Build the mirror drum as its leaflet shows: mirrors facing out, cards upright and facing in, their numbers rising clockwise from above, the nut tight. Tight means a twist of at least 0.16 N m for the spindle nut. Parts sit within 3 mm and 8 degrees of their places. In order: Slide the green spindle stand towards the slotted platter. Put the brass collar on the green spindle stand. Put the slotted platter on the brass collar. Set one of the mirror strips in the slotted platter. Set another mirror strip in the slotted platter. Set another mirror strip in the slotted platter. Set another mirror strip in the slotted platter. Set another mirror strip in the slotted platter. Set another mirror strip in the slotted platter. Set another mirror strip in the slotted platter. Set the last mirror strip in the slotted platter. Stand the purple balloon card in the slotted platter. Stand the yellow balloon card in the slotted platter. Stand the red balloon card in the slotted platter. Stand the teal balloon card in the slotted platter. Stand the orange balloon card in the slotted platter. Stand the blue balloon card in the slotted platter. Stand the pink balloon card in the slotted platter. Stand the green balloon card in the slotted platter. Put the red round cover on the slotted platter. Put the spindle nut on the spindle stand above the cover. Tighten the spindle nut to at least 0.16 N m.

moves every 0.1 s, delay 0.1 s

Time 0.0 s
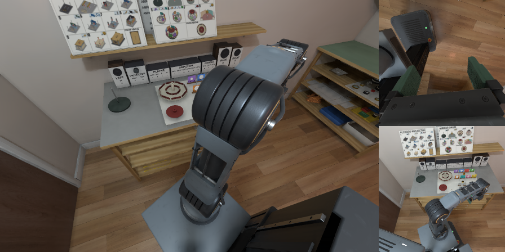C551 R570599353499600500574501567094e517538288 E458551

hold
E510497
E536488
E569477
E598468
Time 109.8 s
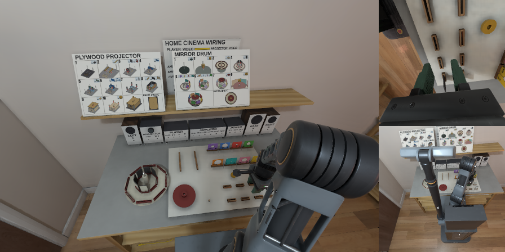C539 R578662335499600501490499599036e552546287 E494539

R555506500
R543509501
R528511501
R514510501
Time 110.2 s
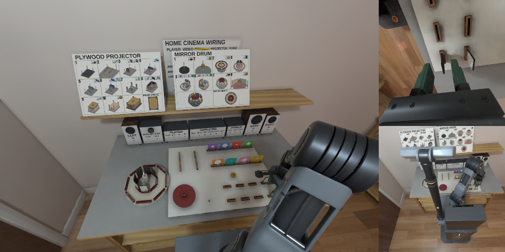C539 R601665335499600500489500599036e564551292 E494539

hold
hold
hold
hold
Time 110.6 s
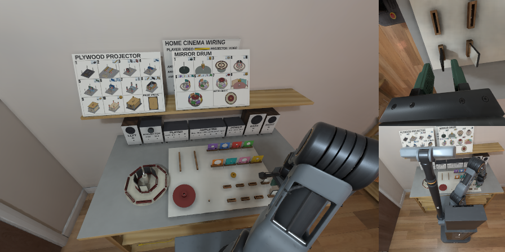C539 R604667335500600500489500599036e567553294 E494539

R501509501500500500482
R501517501
R501520500
R500518500
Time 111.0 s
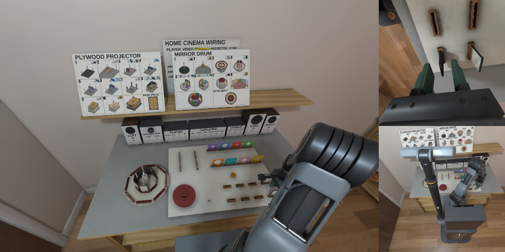C539 R604672335500600500489500599034e568555296 E494539

R500512500
R500504500
hold
R500500500500500500482
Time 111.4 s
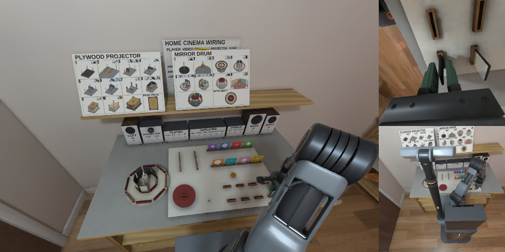C539 R604676335500600500489500599018e571557298 E494539

R500500500
hold
hold
hold
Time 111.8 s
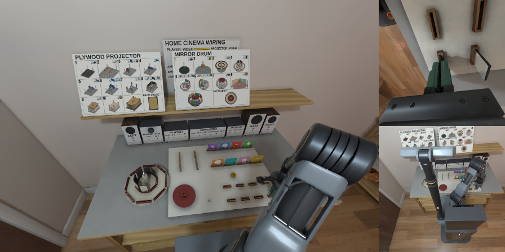C539 R604676335500600500489500599003e571557298 E494539

hold
R500493500
R499486500
R495482500500498500500
R489482500500495500500
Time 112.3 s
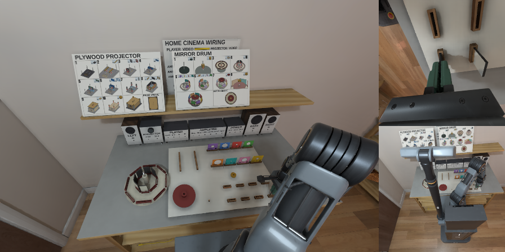C539 R604673335500600500489500599003e569556297 E494539

R473485501499493501500
R457489502499492501500
R446492502499491501500
R440493501499491502500
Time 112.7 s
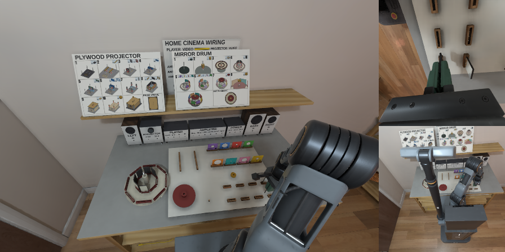C539 R593667335500600499480501598003e561551293 E494539

R438494502499491502500
R437494502499491502500
R437494502499492503500
R436494502499492503500
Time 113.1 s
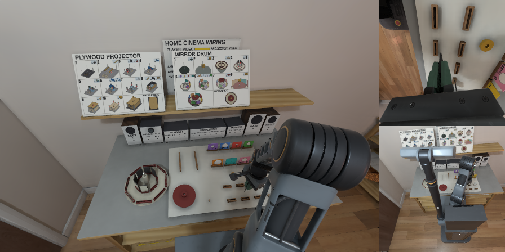C539 R568664336499600497467502594003e549547289 E494539

R437495502499491502500
R437494502499491502500
R437494501499491503500
R437494502499491503500
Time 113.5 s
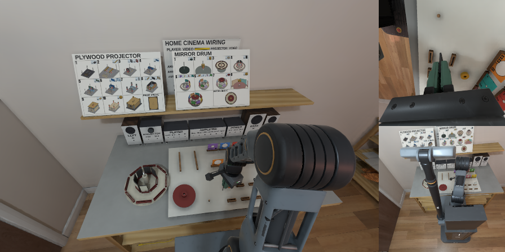C539 R537661337497600495453503588003e538545286 E494539

R436494502499492503500
R436494502499492503500
R437494502499491503500
R437494502499491503500
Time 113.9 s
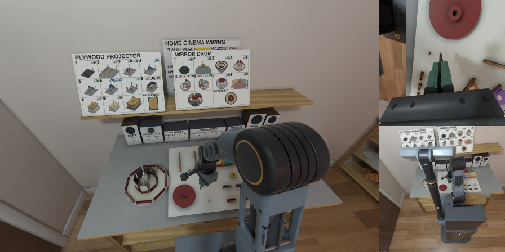C539 R511658337495600493442503582003e530546287 E494539

R436494502499491502500
R436494502499491502500
R436494502499491503500
R438494502499492503500
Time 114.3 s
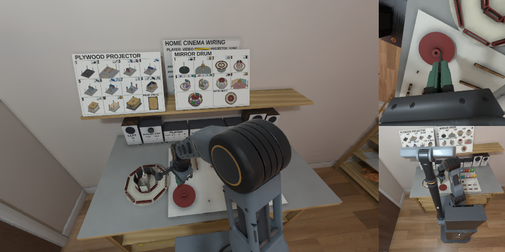C539 R487656338494599492433502574003e523548290 E494539

R442496502500492503500
R449499502500493502500
R464505502499495502500
R478509502
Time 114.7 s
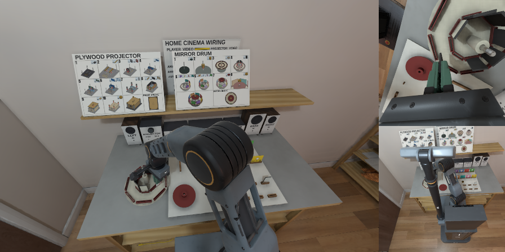C539 R463654339492599490425501566003e512553294 E494539

R491507501500499501500
R497502500
hold
hold
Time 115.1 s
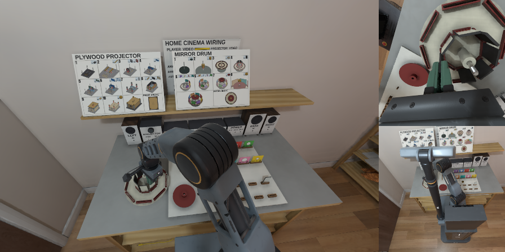C539 R457657339491599489423500564003e508555296 E494539

R500506501500501500500
R500511502
R499511502
R499507501
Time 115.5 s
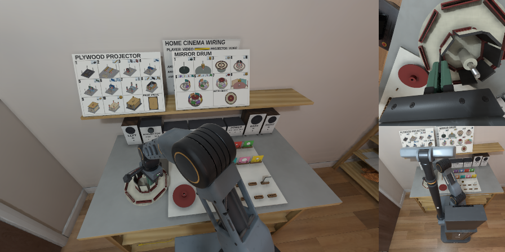C539 R457660339491599489424500564003e507557297 E494539

R500505500
R501504500
R501503500501500500500
R500502501502500499500
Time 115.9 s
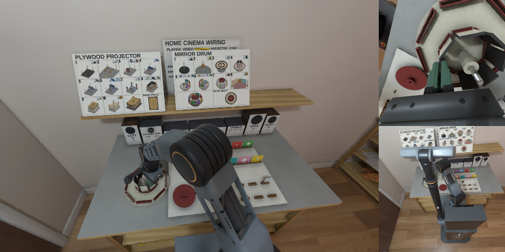C539 R457662340491599489424500564003e506558298 E494539

R499502500504500496500
R498503499506500495500
R498504498507500495500
R498503498506501496500
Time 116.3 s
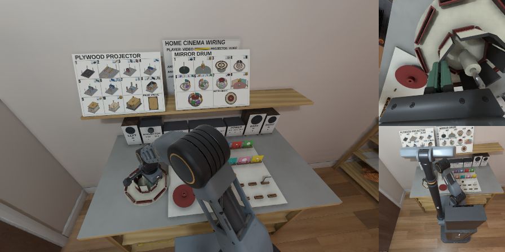C539 R457663339496600495423500564003e505558297 E494539

R499503499
hold
R500501500500500500500
hold
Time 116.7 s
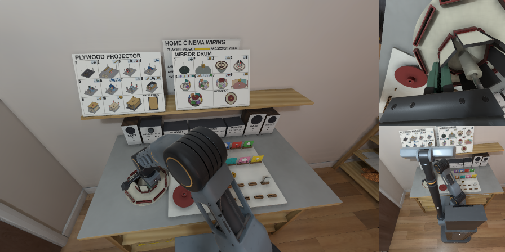C539 R456664339500600500424500565003e504558296 E494539

hold
R500500500500500500514
R500500500500500500513
hold
hold
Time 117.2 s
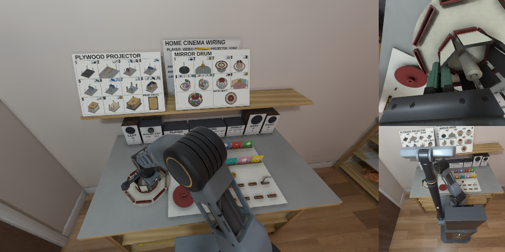C539 R456664339500600500424500565008e503558296 E494539

hold
hold
R500496500
R500487500
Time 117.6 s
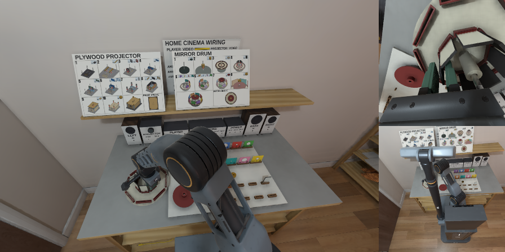C539 R456664339500600500424500565016e503558296 E494539

R503480501500501500500
R507476501500503500500
R520480502500506500520
R536487503500508500500
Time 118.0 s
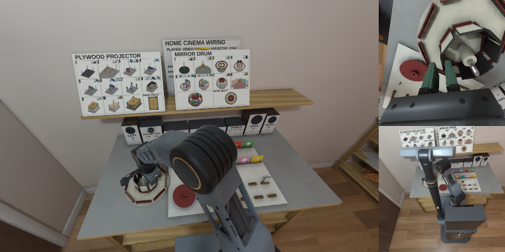C539 R460655339500600500427500568016e509553292 E494539

R550495505500509500500
R558501506500509500500
R562504506500509499500
R562505506500508499500
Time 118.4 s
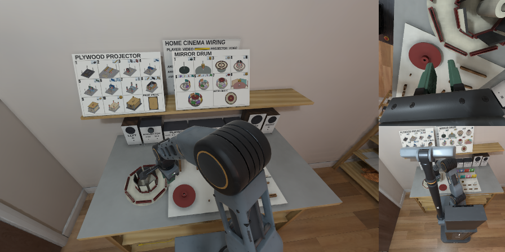C539 R480654341499600500436499576030e518549290 E494539

R562505506500508500500
R563505506500509500500
R563505506500509499500
R562505506500508499500
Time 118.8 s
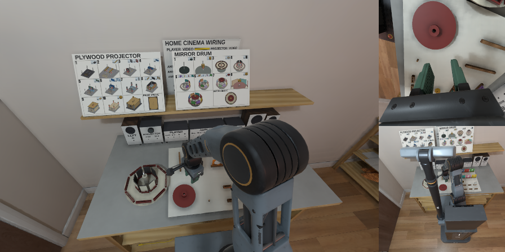C539 R507656344499600500446499584036e528546288 E494539

R563505506500508499500
R563505506500509499500
R563505507500509499500
R562505507500509499500
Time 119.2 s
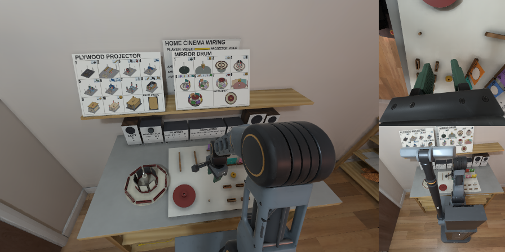C539 R537658346499600500459500591036e538546289 E494539

R563505507500509499500
R563505506500508499500
R563505506500508499500
R563505506500509499500
